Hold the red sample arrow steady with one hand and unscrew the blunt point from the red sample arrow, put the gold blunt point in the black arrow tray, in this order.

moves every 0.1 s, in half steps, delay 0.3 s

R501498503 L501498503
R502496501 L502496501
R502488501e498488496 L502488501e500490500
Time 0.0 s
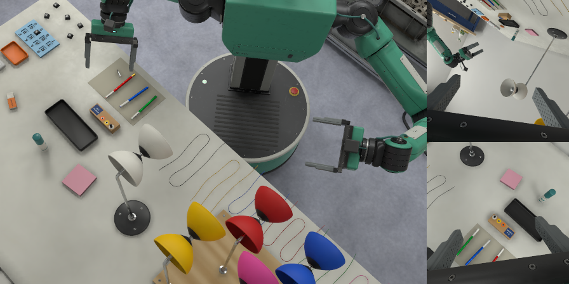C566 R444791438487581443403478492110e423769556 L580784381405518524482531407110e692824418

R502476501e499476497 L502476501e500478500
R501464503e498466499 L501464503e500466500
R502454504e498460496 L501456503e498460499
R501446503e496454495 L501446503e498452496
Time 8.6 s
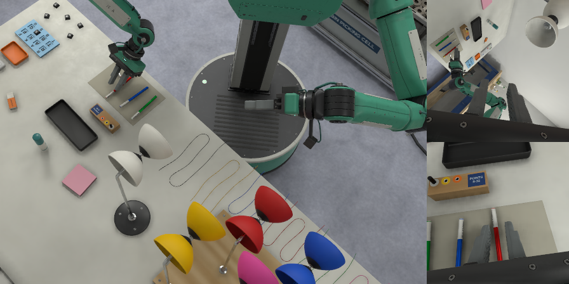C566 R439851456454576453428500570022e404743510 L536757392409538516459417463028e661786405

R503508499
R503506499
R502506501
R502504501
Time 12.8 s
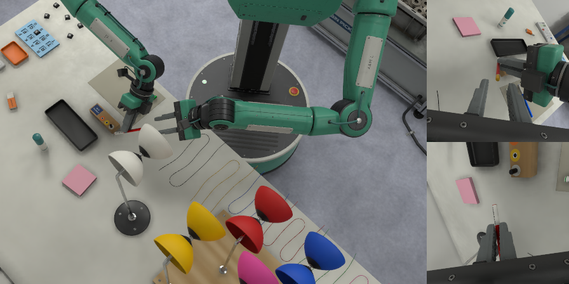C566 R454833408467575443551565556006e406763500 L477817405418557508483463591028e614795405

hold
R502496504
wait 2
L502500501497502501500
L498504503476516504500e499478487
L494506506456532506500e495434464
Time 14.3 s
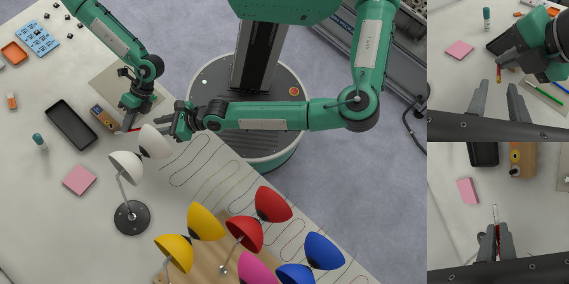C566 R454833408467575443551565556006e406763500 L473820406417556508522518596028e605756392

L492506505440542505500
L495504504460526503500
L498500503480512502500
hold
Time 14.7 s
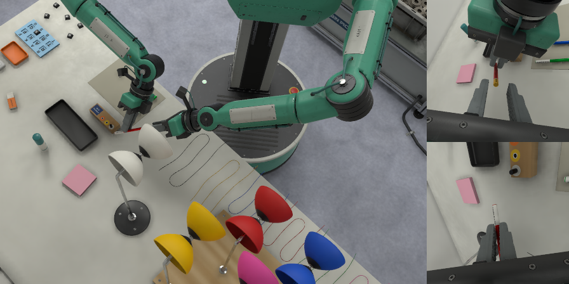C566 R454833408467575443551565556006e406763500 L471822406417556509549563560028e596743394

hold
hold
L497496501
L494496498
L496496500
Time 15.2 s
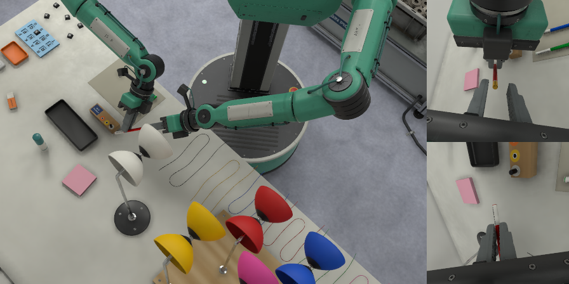C566 R454833408467575443551565556006e406763500 L470823406418556509553571547028e594742394

hold
hold
L503496502499500502472
hold
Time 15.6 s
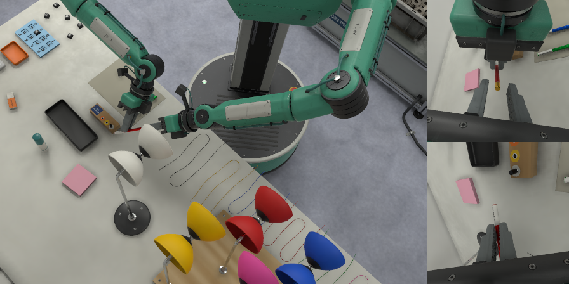C566 R454833408467575443551565556006e406763500 L469823406418556509553571547028e592742395

hold
hold
L501498503507496500500
L501498503541472495500
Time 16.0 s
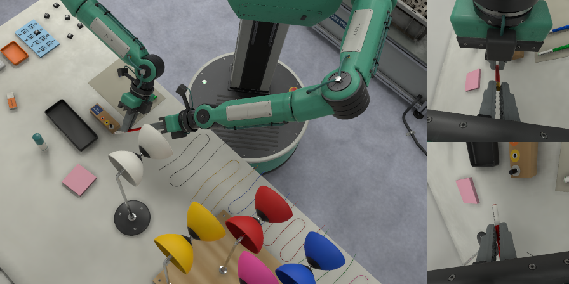C566 R454833408467575443551565556006e406763500 L469822406417556509553571547007e593742395

R502498501 L502498501578448492500
L503498502598434491500
L503498502601432490500
L502498501604430490500
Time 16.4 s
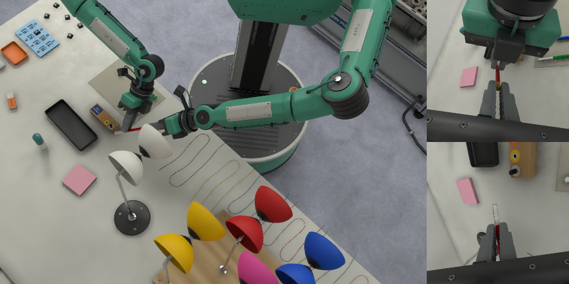C566 R454833408467575443551565556006e406763500 L469822406418556509547559566007e593743395

L502498501601432490500
L502498501601432490500
L502496501601432490500
L503496502601432490500
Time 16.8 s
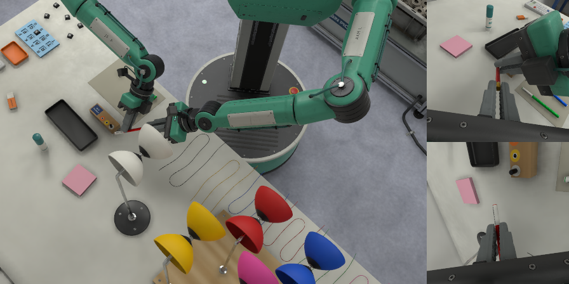C566 R453833408466575443551565556006e406763500 L469823406417556509505491599007e595746394

L503496502601432490500
L502498501601430490500
L502498501601430490500e516578520
L502498501601430490500
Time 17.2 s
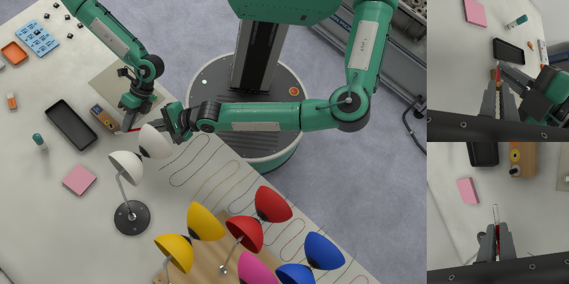C566 R454833408467575443551565556006e406763500 L469822406418556509460431560007e602760394

L502496501602430491500
L502496501602430491500
L502496501601432490500e502562530
L502496501601432490500
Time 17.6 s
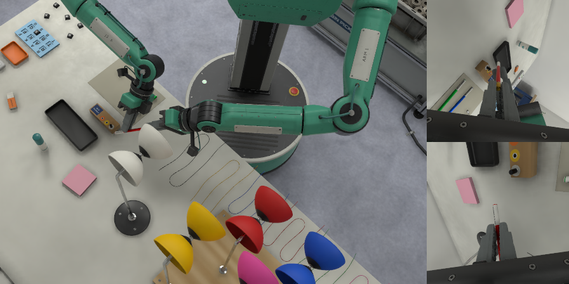C566 R454833408467575443551565556006e406763500 L469823406418556509444421476007e606777397

L502496501601432490500
L502496504602430491500
L502496504601430490500
R501498503500502500500 L502496504601432490500
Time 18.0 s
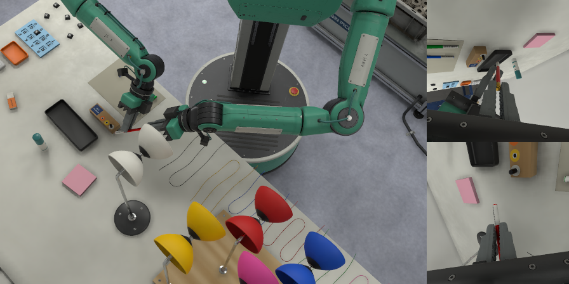C566 R454833408467575443551565556006e406763500 L469822406418556509469470410007e607791404

L502496501601432490500
L502496501601432490500
L502496501601430490500
L502496501604430490500
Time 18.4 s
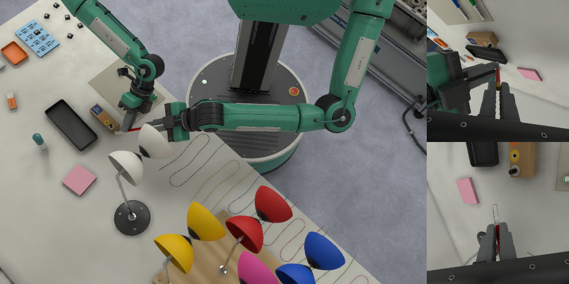C566 R454833408467575443551565556006e406763500 L469822406418556509518541411007e606804413

L503496502601430490500
L502496501601430490500
L502496501601432490500e472528551
L502494501602432491500e482514529
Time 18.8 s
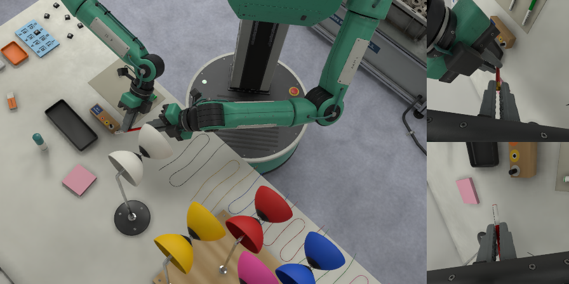C566 R454833408467575443551565556006e406763500 L469822406418556509553582478007e602814424

L504494500601432490500e494504510
L504496500602432491500e499498497
R502500501 L503496502602430491500e503496492
L503494502604430490500e502496494
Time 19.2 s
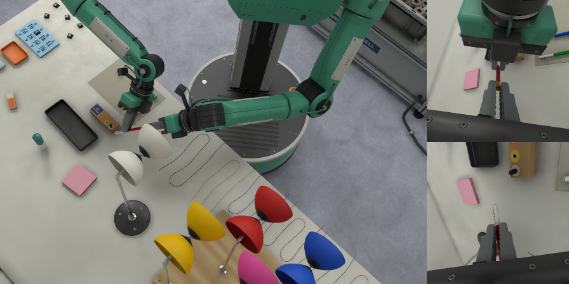C566 R454833408467575443552565556006e406763500 L469823406418556509549562561007e597820434

L503494502596436490500e496498502
L502494501563460495500
L502496501523484501500
hold
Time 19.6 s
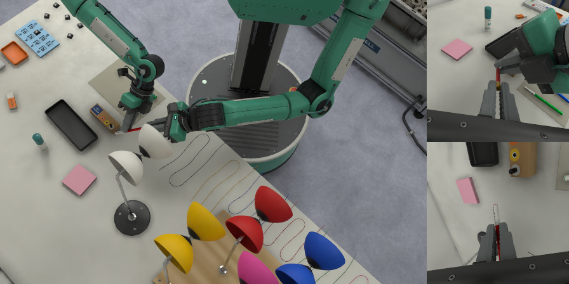C566 R454833408467575443552565556006e406763500 L470822406418556509508497600007e598820434

hold
L504494500500500500513
hold
L503498502
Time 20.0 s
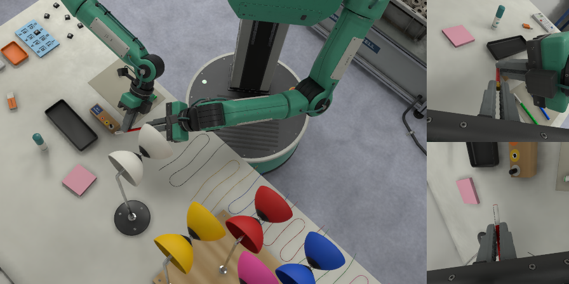C566 R454833408467575443552565556006e406763500 L469823406417556509496478598007e597820435

hold
L501500503492504502500
L501498503459528505500
L502498501422552508500
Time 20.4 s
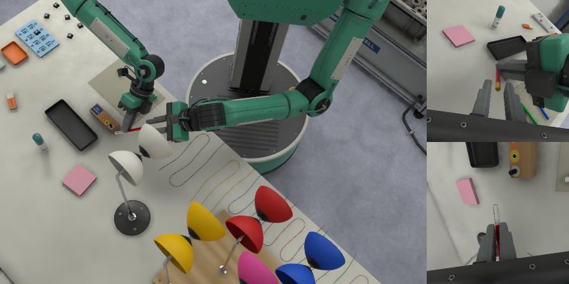C566 R453833408466575443551565556006e406763500 L470822406418556509496478597020e597820435

L504498500401566511500e531460432
L503500502398568511500
L503498502396568510500
L502498504396568510500
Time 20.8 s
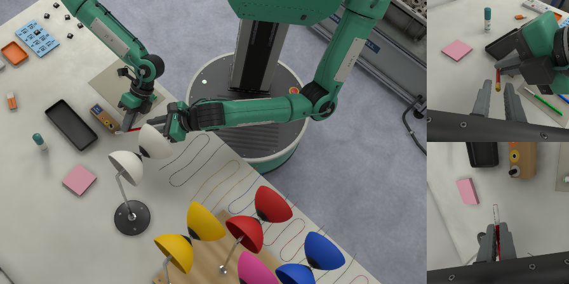C566 R454833408466575443551565556006e406763500 L470822406417556509520515597020e599818430

L503498502396568510500
L502498501399568510500
L502498501399568510500e509438449
L503498502399568510500
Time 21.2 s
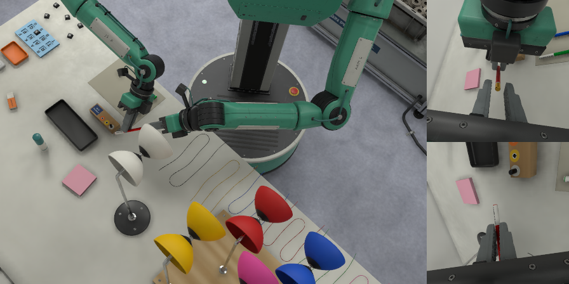C566 R454833408466575443551565556006e406763500 L470822406417555508553573542020e605809418

L503498502396570510500
L503500502396570510500
L502498501396568510500e497434463
L502498501396568510500
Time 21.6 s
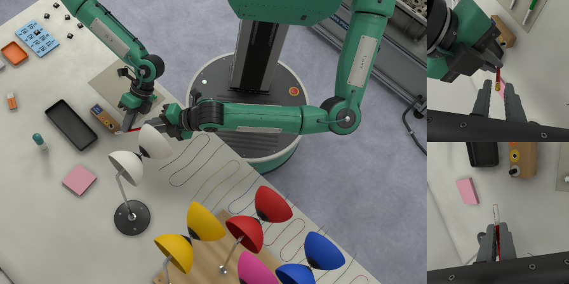C566 R454833408466575443551565556006e406763500 L470822406417556509547577457020e608797407

L503498502396568510500
L503498502399568510500
L502498504399570510500e480420476
L501498503396570510500
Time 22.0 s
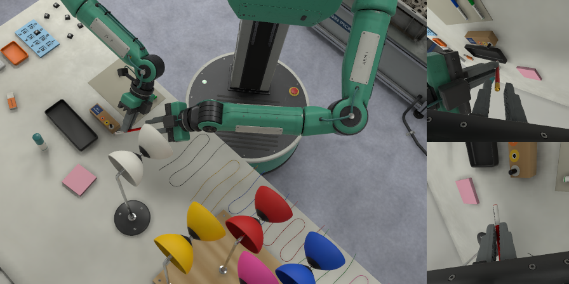C566 R454833408466575443551565556006e406764500 L469822406417555508506523403020e607784400

L503498502396568510500e470412484
L503498502398568511500
L503498502399568510500
L502498504398568509500
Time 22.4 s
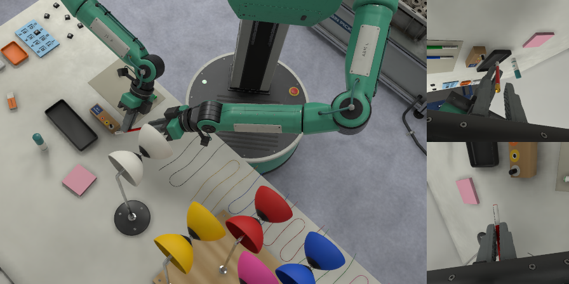C566 R454833408466575443551565556006e406763500 L469822406417555508460452422020e605768395

L504498505398566509500
L504498505396568510500
L505500503399568510500
L502498504398568509500
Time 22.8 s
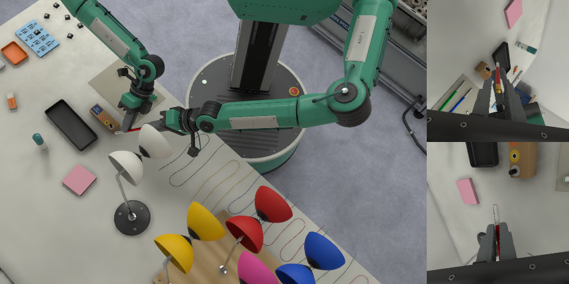C566 R454833408466575443551565556006e406763500 L469822406417555508444417498020e598751393

L502498504399568510500
Re499500502 L501498503399568510500e491492504
L502498501399568510500
L502498501394570511500
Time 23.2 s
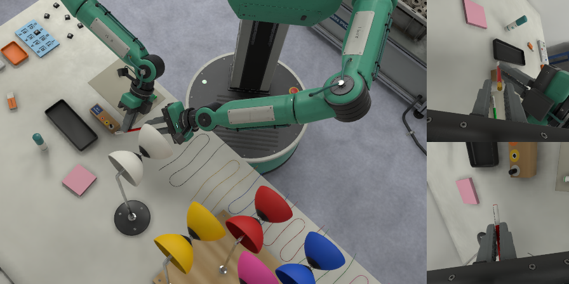C566 R454833408466575443551565556006e406763500 L469822406417555508470443577020e595745394

L502498501393570513500
L502498504398566511500
L503498502396568510500
L503498502405562508500
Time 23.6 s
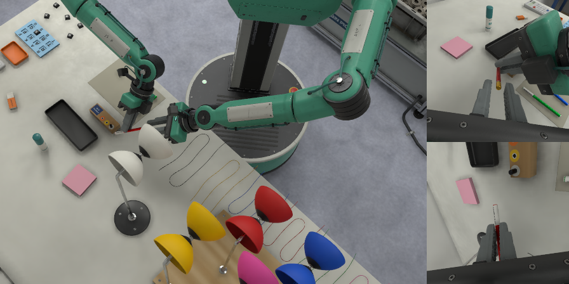C566 R454833408466575443551565556006e407763500 L469822406417555509518511598020e594743394

L502498501439540507500
L501498503
L502498501496502500500
hold
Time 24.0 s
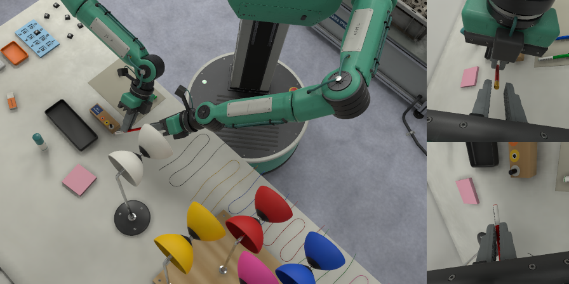C566 R454833408466575443551565556006e407763500 L469822406417555508551569552020e593742395

hold
L502498501502500501480
hold
hold
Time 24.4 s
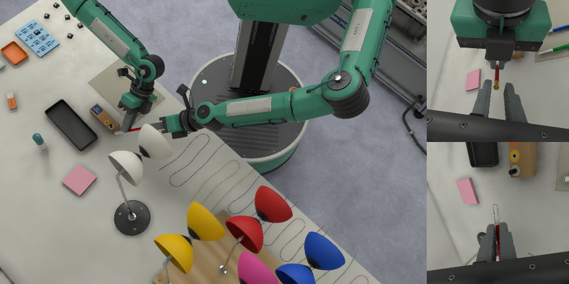C566 R454833408466575443551565556006e407763500 L469822406417555508552571547020e593742395

L502498504
L502498504506494499500
L502498504541472495500
L502496504578448492500
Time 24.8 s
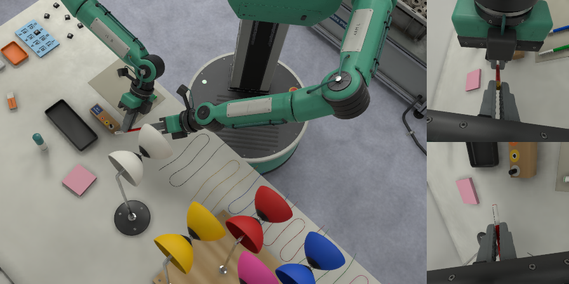C566 R454833408466575443551565556006e407763500 L469822406417555509552571547006e593742395

L502496501598436491500
R502498501500500500500 L502496501602432491500
L502498501602432491500
L502498501602432491500e517528496
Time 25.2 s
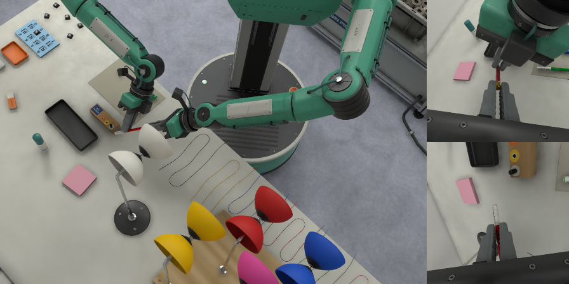C566 R454833408467575443551565556006e406763500 L469822406417555508538546580006e594743395

L503496499601432490500
L503496499601432490500e521546497
L502496501602432491500e532566499
L502498501601432493500e536590504
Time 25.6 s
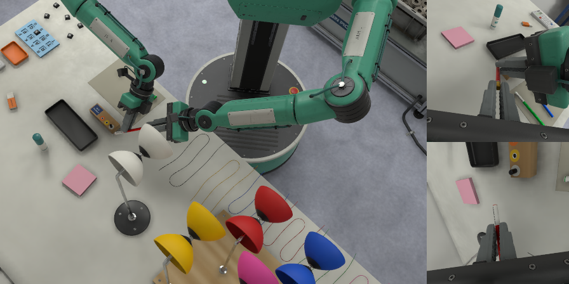C566 R454833408467575443552565556006e406763500 L469822406417555509493474596006e596746394

L502496501600432492500
L502496501601432490500
L502496501602432491500
L502498501601432493500
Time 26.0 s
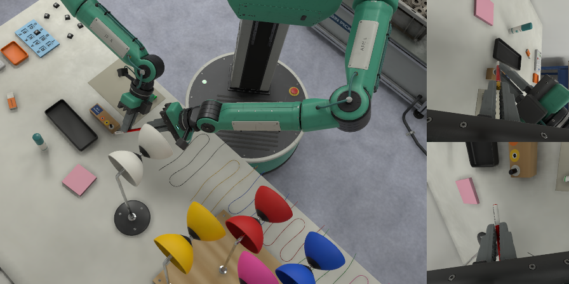C566 R454833408467575443551565556006e406763500 L469822406417555509452422541006e602759394

L503498502601430490500
L503496502602432491500e507568530
L502496501602432491500
L502496501602432491500
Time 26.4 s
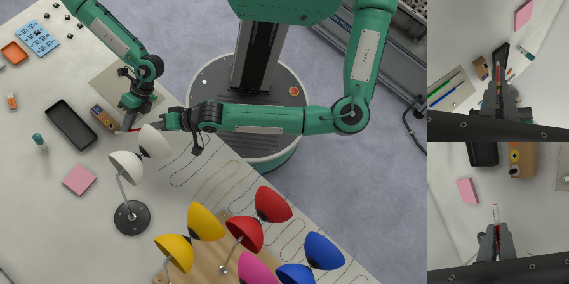C566 R454833408467575443551565556006e406763500 L469822406417555509447428455006e607778398

L503496502602432491500
L502496504602432491500
L502496504602432491500
L501496503602432491500
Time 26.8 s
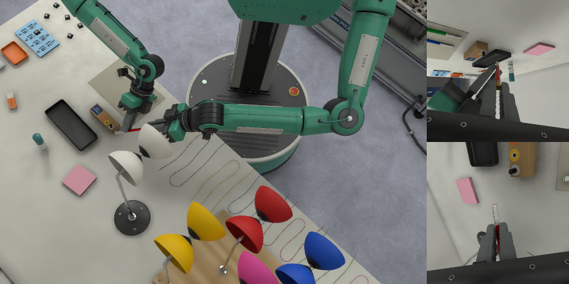C566 R454833408467575443551565556006e406763500 L470822406417555509481487403006e608792405

L502494501604432490500
L502494501601432490500
L503494502602430491500
L502496504602432491500
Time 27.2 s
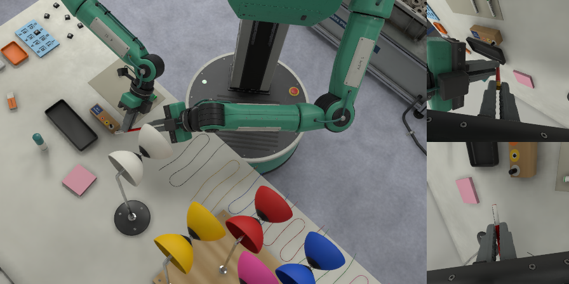C566 R454833408467575443551565556006e406763500 L470822406417555509529556422006e607805414

L502494504602432491500
L502494501602432491500
L502494501602432491500e478520538
L503496502604432492500e491504511
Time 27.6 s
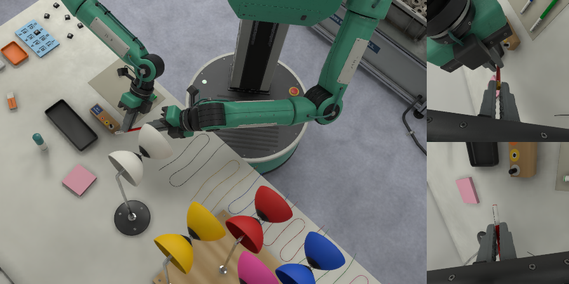C566 R454833408467575443551565556006e406763500 L470822406417555508555583500006e602815426

L503496502604432492500e499498497
L503494502602434491500e498500499
L503494502602434491500e495502504
L503494502597436493500e499498497
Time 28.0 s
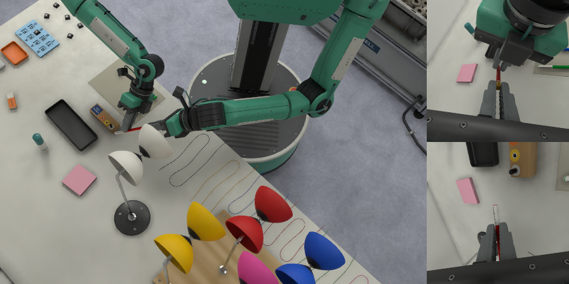C566 R454833408467575443552565556006e406763500 L470822406417555508540549578006e598820434

L504496500563458495500e504496493
L504496500524484499500
hold
hold
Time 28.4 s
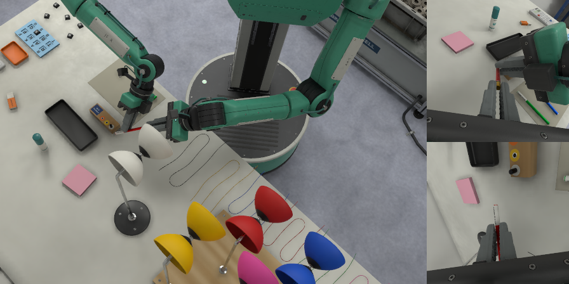C566 R454833408467575443552565556006e406763500 L470822406417555508498483599006e598820435

L502498501500500500500
hold
hold
L503496502
L503496502499500502514
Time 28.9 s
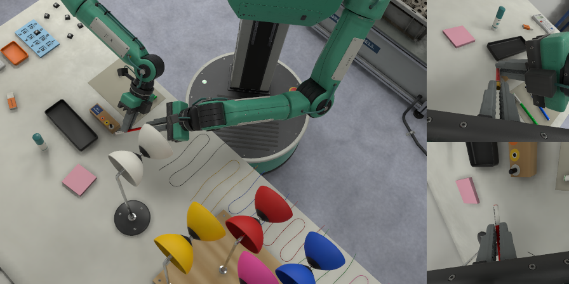C566 R454833408467575443552565556006e406763500 L470822406417555508495478597006e598820434

hold
hold
hold
L502500501497502501500
L502498501466522502500
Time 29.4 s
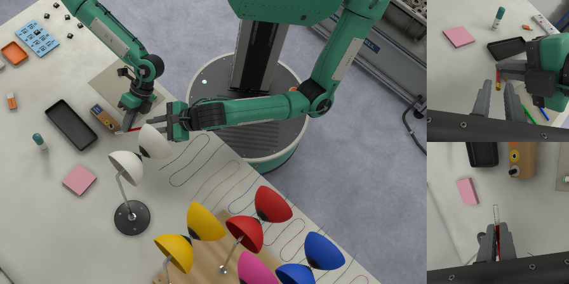C566 R453833408467575443551565556006e406763500 L470822406417555508495478597020e598820434

L503496502427548506500
L504496500402564509500
L503498499398568511500
L502498501396568510500
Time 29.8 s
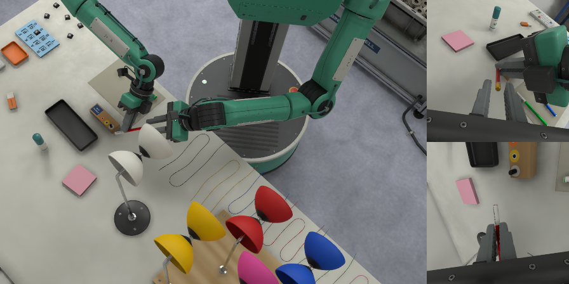C566 R454833408467575443551565556006e406763500 L470822406417555508506494600020e599819433

L502498501396568510500e521446440
L502498504396568510500
L502500501396568510500
L503500502398568509500
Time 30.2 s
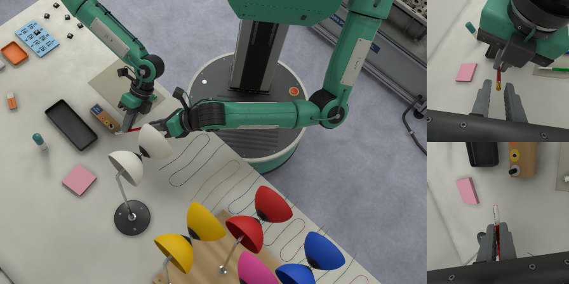C566 R454833408467575443551565556006e406763500 L470822406417555508546561565020e604811421

L502498501398568509500e507438452
L503498502396568510500
L502498501396568510500
L502498501396568510500e495430464
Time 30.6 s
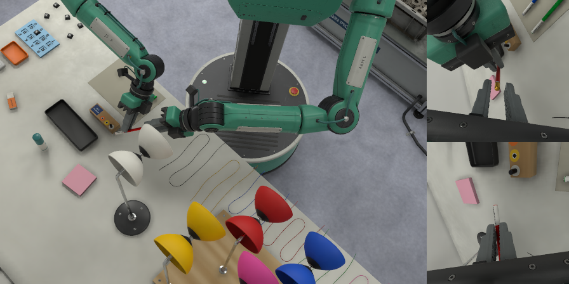C566 R454833408467575443551565556006e406763500 L470822406417555508553583481020e608800410

L501498503399568510500
L503498502398568509500
L502498504396566510500e487424473
L503498502396568510500
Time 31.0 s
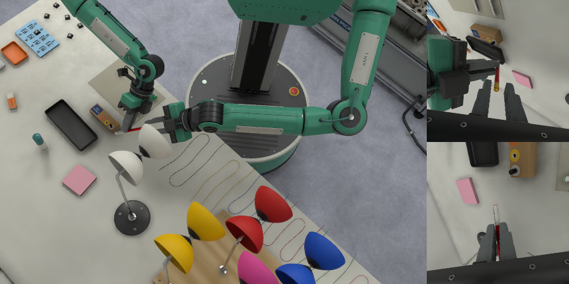C566 R454833408467575443551565556006e406763500 L469822406417555508520543412020e608787401

L502498501399568510500
L502498501398568509500
L502498504398568509500e465406492
L502498504398566509500e456410498
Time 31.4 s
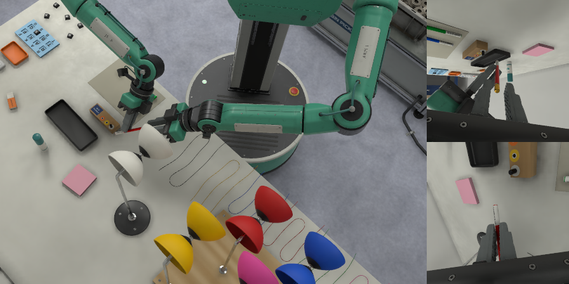C566 R454833408467575443551565556006e406763500 L469822406417555508473472408020e605771395

L502498504398568509500
L504500505398568509500
L503498502399568510500
L502500504399568510500
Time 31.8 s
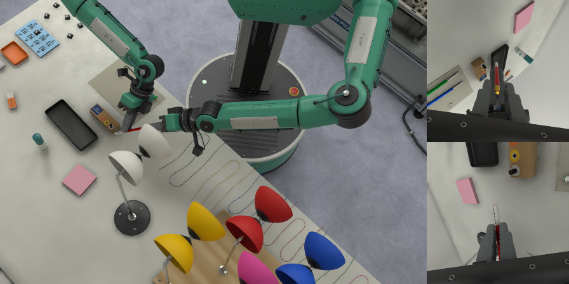C566 R454833408467575443551565556006e406763500 L469822406417555508445421472020e599753393

L501498503396568510500
L503498502396566510500e493494503
Re500500500 L502498501399566510500e496498502
L502498501399566510500
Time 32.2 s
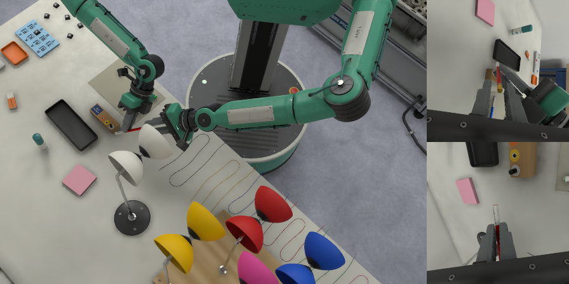C566 R454833408467575443551565556006e406763500 L469822406417555509459429557020e595745394

Re500500500 L501498503392570510500e494502501
L501500503392570510500
L502498501396568510500
L502498501398568509500
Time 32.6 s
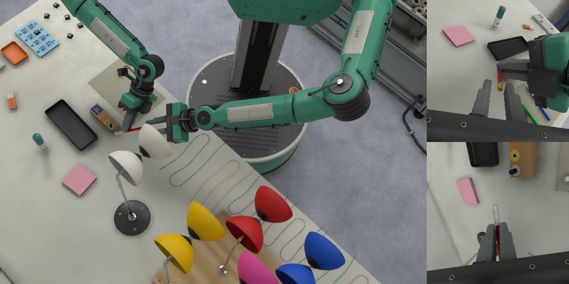C566 R454833408467575443551565556006e406763500 L469822406417555508502489599020e594744394

L503498502399566510500
L501498503432546507500
L502498501470520502500
hold
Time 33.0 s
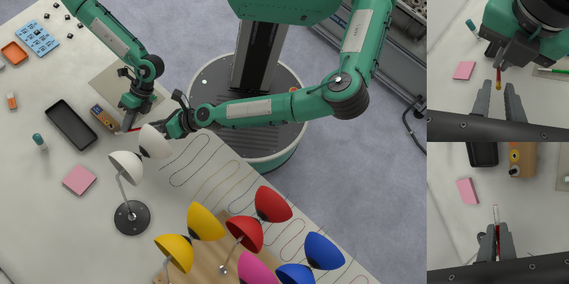C566 R454833408467575443551565556006e406763500 L469822406417555508545558568020e593743395

hold
L503498502502498501480
hold
hold
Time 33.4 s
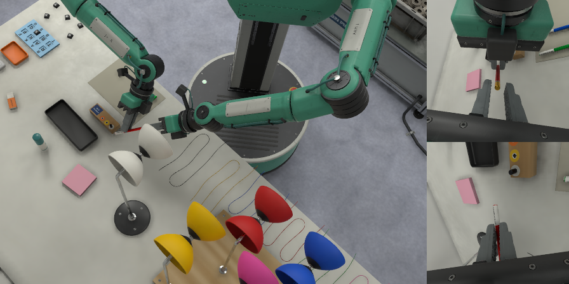C566 R454833408467575443551565556006e406763500 L469822406417555508552572546020e592742395

hold
L501498503503498499500
L501498503533478497500
L502496501573452494500
